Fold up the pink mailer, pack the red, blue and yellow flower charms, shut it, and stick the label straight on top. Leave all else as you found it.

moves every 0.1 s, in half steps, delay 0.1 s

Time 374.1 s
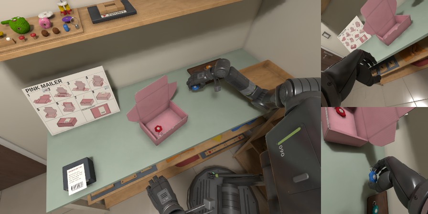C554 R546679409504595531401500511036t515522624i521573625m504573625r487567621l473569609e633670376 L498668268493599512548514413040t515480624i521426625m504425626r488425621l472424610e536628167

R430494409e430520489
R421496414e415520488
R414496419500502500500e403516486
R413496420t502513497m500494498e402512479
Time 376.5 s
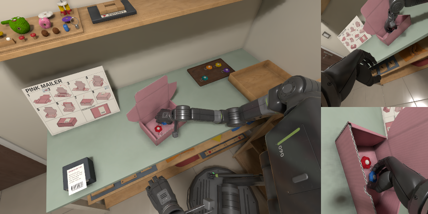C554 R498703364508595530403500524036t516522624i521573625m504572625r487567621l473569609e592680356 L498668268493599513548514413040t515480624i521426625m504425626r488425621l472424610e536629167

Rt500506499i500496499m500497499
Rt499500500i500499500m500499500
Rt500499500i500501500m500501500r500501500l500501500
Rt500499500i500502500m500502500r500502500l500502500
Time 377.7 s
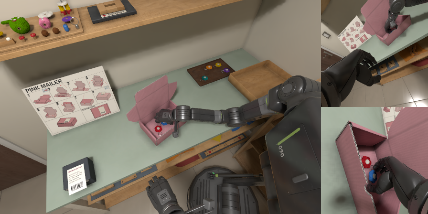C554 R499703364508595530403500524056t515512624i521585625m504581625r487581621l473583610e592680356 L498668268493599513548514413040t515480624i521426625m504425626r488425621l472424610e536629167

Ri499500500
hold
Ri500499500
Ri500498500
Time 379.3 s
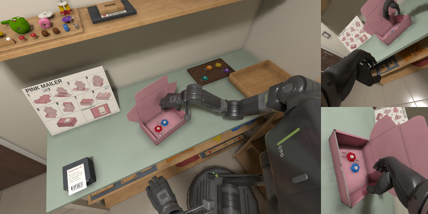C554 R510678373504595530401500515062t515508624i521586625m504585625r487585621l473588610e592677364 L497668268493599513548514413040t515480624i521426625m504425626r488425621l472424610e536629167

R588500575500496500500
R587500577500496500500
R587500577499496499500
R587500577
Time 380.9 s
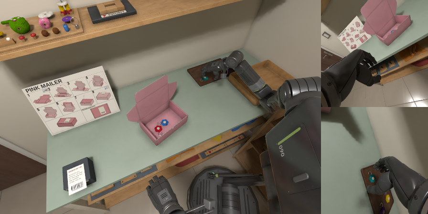C554 R576682442512597522414499552062t515508624i521586625m504585625r487585621l473588610e643669373 L498668268493599513548514413040t515480624i521426625m504425626r488425621l472424610e536629167

R559508595500524500500
R556510595500524500500
R555510596500524500500
R555510596499524501500
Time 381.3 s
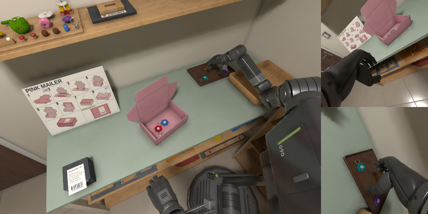C554 R587684459514597518423499564062t515508624i521586625m504585625r487585621l473588610e642667377 L498668268493599513548514413040t515480624i521426625m504425626r488425621l472424610e536629167

R554510598499524501500
R551512600499524501500
R548512601500524500500
R547512599500524500500
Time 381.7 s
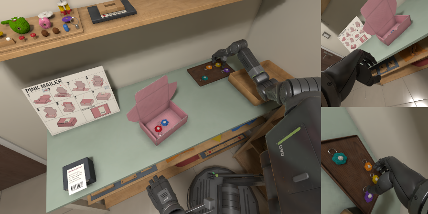C554 R598687479516598514435500576062t515508624i521586625m504585625r487585621l473588610e639661386 L498668268493599513548514413040t515480624i521426625m504425626r488425621l472424610e536629167

R544510594500522500500
R526506560500514500500
R509500522
hold
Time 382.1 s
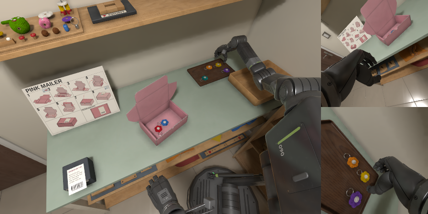C554 R606689495517598510445501583062t515508624i521586625m504585625r487585621l473588610e633651396 L498668269493599512548514413040t515480624i521426625m504425626r488425621l472424610e536628167

hold
hold
hold
hold
R494498497
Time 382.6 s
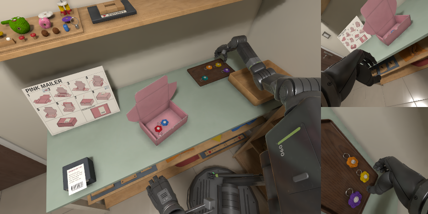C554 R606689494517598511445500583062t515508624i521586625m504585625r487585621l473588610e633651396 L498668268493599512548514413040t515480624i521426625m504425626r488425621l472424610e536628167

hold
R496496496
hold
hold
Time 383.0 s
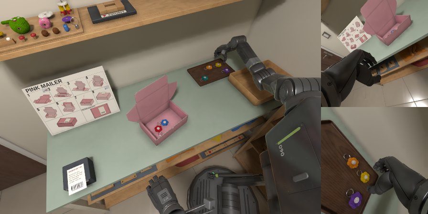C554 R605689494517598511445500583062t515508624i521586625m504585625r487585621l473588610e633652396 L498668268493599512548514413040t515480624i521426625m504425626r488425621l472424610e536628167

R499528504t500502500i500498500m500498500r500499500
R497554509501502499500t500504500m500499500l500498500
R496556507t501509500i500495500m500498500
R497538503t500501500i500499500m500499500
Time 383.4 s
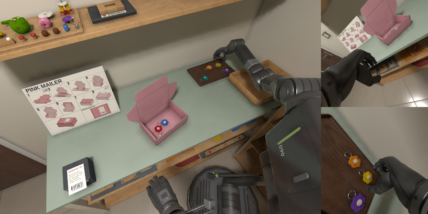C554 R605696495518598511445501584058t515511624i521584625m504584625r487585621l473586610e631652396 L498668268493599512548514413040t515480624i521426625m504425626r488425621l472424610e536628167

R499530499t500498500
R498526496
R499514499
hold
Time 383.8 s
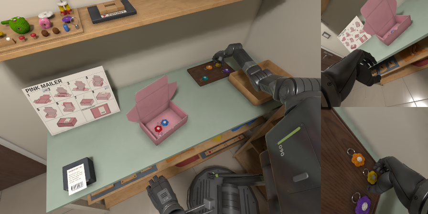C554 R605703496518598511446500584057t515511624i521583625m504583625r487584621l473586610e629653396 L498668268493599513548514413040t515480624i521426625m504425626r488425621l472424610e536628167

hold
R500500497
hold
R500500497500500500500i501501500
Rt500506500i500494500m500494500r500494500l500496500
R499500499t500511500i500488500m500489500r500489500l500490500
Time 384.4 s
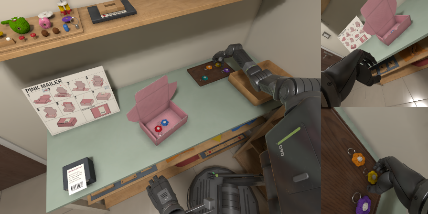C554 R605703496517598512445500584058t515511624i521583625m504583625r487584622l473586610e629653395 L498668268493599512548514413040t515480624i521426625m504425626r488425621l472424610e536629167

Rt500512500i500488500m500488500r500488500l500490500
Rt500511500i500488500m500489500r500489500l500490499
Rt500501500i501500500m500500499r500496500l500495500
Rt500505499i500500499m500500499
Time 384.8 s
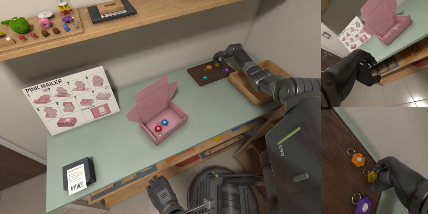C554 R605703496517598512445499584038t515520625i521573626m504572626r487570622l473573609e629653395 L498668268493599513548514413040t515480624i521426625m504425626r488425621l472424610e536628167

hold
Rt500508499i500495500m500495500r500497500l500497500
hold
Rt501507499
hold
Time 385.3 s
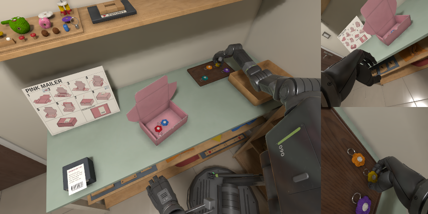C554 R605703496517598512445499584038t515521625i521573626m503573626r487567622l473569609e629653395 L498668268493599512548514413040t515480624i521426625m504425626r488425621l472424610e536628167

R500496497
R500474497
R500446497500498500500
R497430494500492500500t500508499m501497499
R493434487500486500500
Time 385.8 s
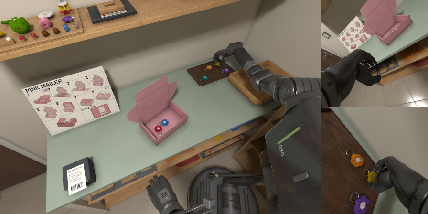C554 R605696496517598512445500583037t515521625i521573626m503572626r487567622l473569609e632652396 L498668269493599512548514413040t515480624i521426625m504425626r488425621l472424610e536628167

R479448464500476500500
R464460436500468500500
R452470414500466500500
R444474403500470500500
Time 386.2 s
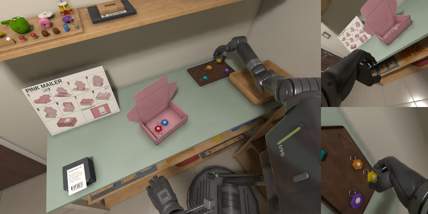C554 R600687487515598515431500572037t515521625i521573626m504572626r487567622l473569609e637656391 L498668268493599512548514413040t515480624i521426625m504425626r488425621l472424610e536628167

R439480398497474500500
R438484400497476500500
R438486400499476501500
R436488398499478501500
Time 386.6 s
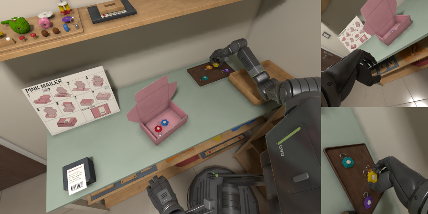C554 R588683467512598518419500558037t515521625i521573626m504572626r487567622l473569609e640663383 L498668268493599512548514413040t515480624i521426625m504425626r488425621l472424610e536628167

R435490400499480499500
R435490400499480499500
R434492399499480501500
R434492401499480501500
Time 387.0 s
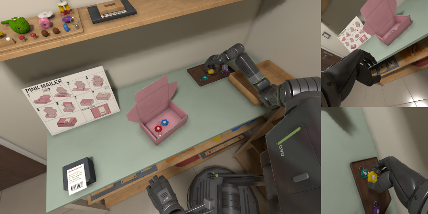C554 R577681450511598519412500547037t515521625i521573626m504572626r487567622l473569609e641666379 L498668268493599512548514413040t515480624i521426625m504425626r488425621l472424610e536629167

R432492403497482500500
R432492403497482500500
R431494404499480501500t501508499
R431494404500480500500e473514494
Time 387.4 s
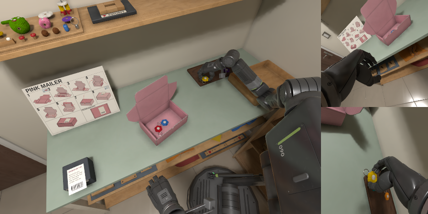C554 R564680430508598520406500535037t515521625i521573626m504572626r487567622l473569609e639669376 L498668268493599512548514413040t515480624i521426625m504425626r488425621l472424610e536629167

R429494406500480500500e466514498
R427494406499480501500e460512501
R427494409499478501500e456508505
R424494412500478500500e449506507
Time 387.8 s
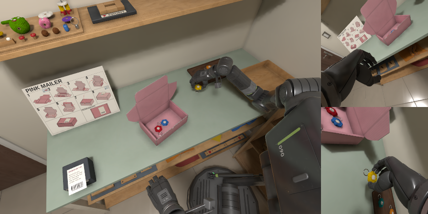C554 R549679411505598521402500522037t515521625i521573626m504572626r487567622l473569609e633672375 L498668268493599512548514413040t515480624i521426625m504425626r488425621l472424610e536629167

R421496412500484500500e438508505
R418496415499492501500e428510498
R420496416e418514488
R418496417e410512481
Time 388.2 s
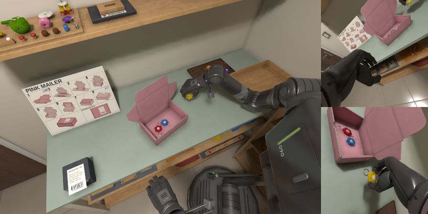C554 R533679393503598522401500511037t515521625i521573626m504572626r487567622l473569609e621673376 L498668268493599512548514413040t515480624i521426625m504425626r488425621l472424610e536629167

R417498419500502500500e407510473
R420498424
R448496451
hold
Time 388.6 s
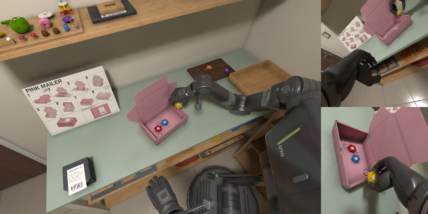C554 R517678377503598522401500512037t516521625i521573626m504572626r487567622l473569609e602676371 L498668268493599513548514413040t515480624i521426625m504425626r488425621l472424610e536628167

R500498500499500501500
hold
hold
hold
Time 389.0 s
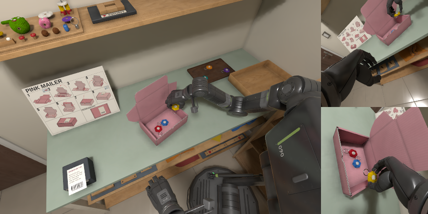C554 R514678375503598521401500512037t516521625i521573626m504572626r487567622l473569609e600676370 L498668268493599513548514413040t515480624i521426625m504425626r488425621l472424610e536629167

hold
R503500500
hold
hold
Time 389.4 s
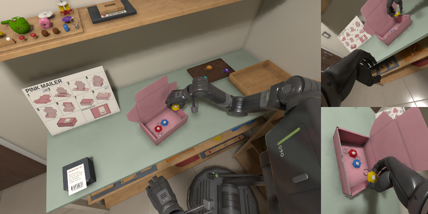C554 R514678374502598521401500512037t516521625i521573626m504572626r487567622l473569609e600676370 L497668268493599513548514413040t515480624i521426625m504425626r488425621l472424610e536629167

hold
R481526488500502500500
R465556478500504500500
R470578480500504500500
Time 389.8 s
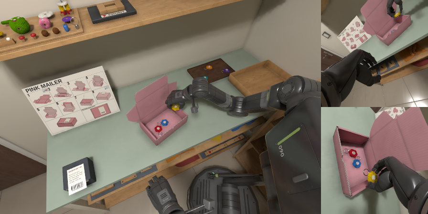C554 R513680374502598521401500512037t516521625i521573626m504572626r487567622l473569609e600676369 L498668268493599513548514413040t515480624i521426625m504425626r488425621l472424610e536629167

R486584492i499496499
R499576499500502500500
R503562500
R503546500
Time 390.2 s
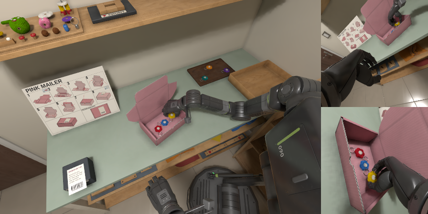C554 R509696371504598521401501514037t516521625i521573626m504572626r487567622l473569609e603679364 L497668268493599513548514413040t515480624i521426625m504425626r488425621l472424610e536629167

R501536501
R500520500
hold
hold
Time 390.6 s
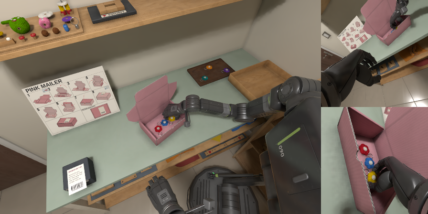C554 R509703371503598521401500514037t515520625i520573625m504572625r487567622l473569609e605680363 L498668268493599513548514413040t515480624i521426625m504425626r488425621l472424610e536628167

hold
Rt501504500i500498500m500499500
Rt500501500i500501500m500499500
Rt500499500m500501500r500501500l500501500
Rt500499500i500502500m500502500r500502500l500502500
Rt500498500i500503500m500503500r500503500l500503500
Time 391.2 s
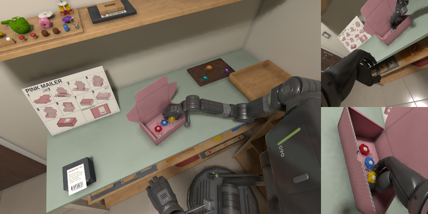C554 R509703371503598521401500515039t515519625i520573625m504572625r487567622l473569609e606680362 L498668268493599513548514413040t515480624i521426625m504425626r488425621l472424610e536629167

Rt500497500i500504500m500504500r500504500l500504500
Rt500492499i500510500m500509500r500512500l500510500
Rt500494499i501512500m500507500r500512500l500510500
Ri501513501m500504500l500508500
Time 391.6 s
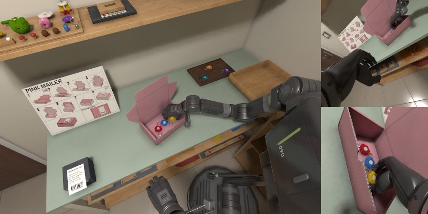C554 R509704371503598521401500514050t515513625i520576625m504580625r487576622l473578610e606680362 L498668268493599513548514413040t515480624i521426625m504425626r488425621l472424610e536629167

Rt501500500i501510500l500504500
Rt500501500i501508500
hold
Ri501504500
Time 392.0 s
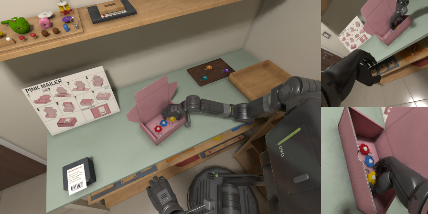C554 R509704371502598521401499514057t515512624i521586625m504582625r487582622l473584610e606680362 L498668268493599513548514413040t515480624i521426625m504425626r488425621l472424610e536629167

Ri501503500
Ri501502500
R501500501i501501501
R501480501
R501456501i501500501
R499430501i500496500
R500418500500500500500i499495499
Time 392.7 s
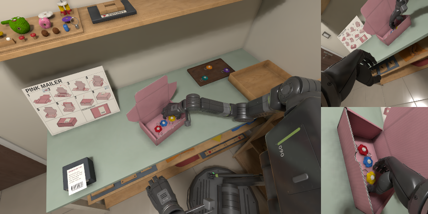C554 R509700371503598521401500514057t515512624i522587626m504582625r487582622l473584610e605680363 L498668268493599513548514413040t515480624i521426625m504425626r488425621l472424610e536629167

R503412497497502506500
R508412494493506513500
R518418487489508520500
R524428481488508522500
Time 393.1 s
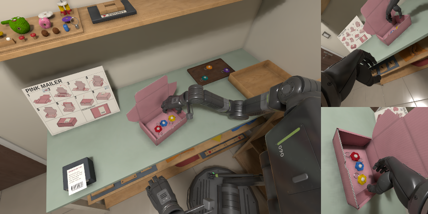C554 R510681370497598518402494517054t515512624i521582625m504582625r487582622l473584610e600678365 L497668268493599513548514413040t515480624i521426625m504425626r488425621l472424610e536629167

R519456485492506514500
R508482494496504507500
hold
hold
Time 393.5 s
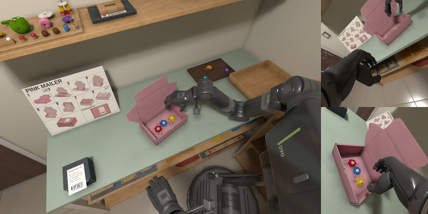C554 R512673368489598513403486521054t515512624i521582625m504582625r487582622l473584610e601679364 L498668268493599513548514413040t515480624i521426625m504425626r488425621l472424610e536629167

hold
B500501497
B502503489
B504506476
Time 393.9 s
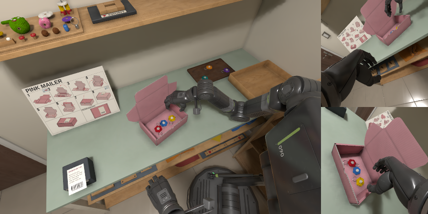C554 R513674369489598513404486523054t515512624i521582625m504582625r487582622l473584610e602679363 L497668269493599513547514413040t515480624i521426625m504425626r488425621l472424610e534629167

B505509464
B507512453
B509515443
B510517435
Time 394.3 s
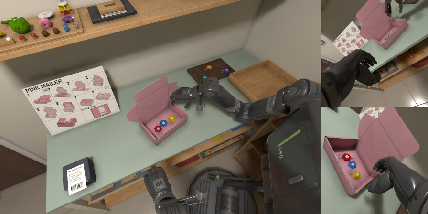C554 R521674375491598515407486533054t515512624i521582625m504582625r487582622l473584610e607679361 L494668278495599513536514408040t515480624i521426625m504425626r488425621l472424610e522629171

B511518429
B512519425
B512519424
B512518425
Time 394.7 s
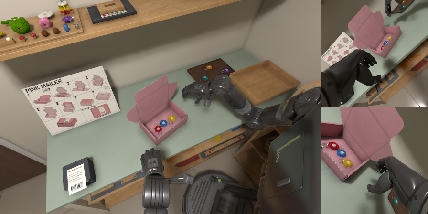C554 R540674385494598516418486555054t515512624i521582625m504582625r487582622l473584610e621679350 L490668298498599514513514402040t515480624i521426625m504425626r488425621l472424610e489629189

B511518426
B510517432
B510516438
B508513448
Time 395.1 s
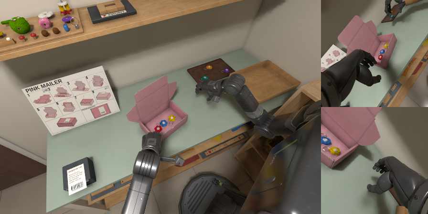C554 R556674390498598517429486569054t515512624i521582625m504582625r487582622l473584610e628679341 L491668314501599514494514401040t515480624i521426625m504425626r488425621l472424610e472629205

B506511458
B504508469
B503505481
hold
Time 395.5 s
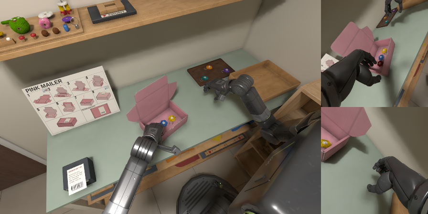C554 R567674392500598517438486577054t515512624i521582625m504582625r487582622l473584610e633679333 L493668323503599514483514403040t515480624i521426625m504425626r488425621l472424610e459629220

hold
hold
hold
hold
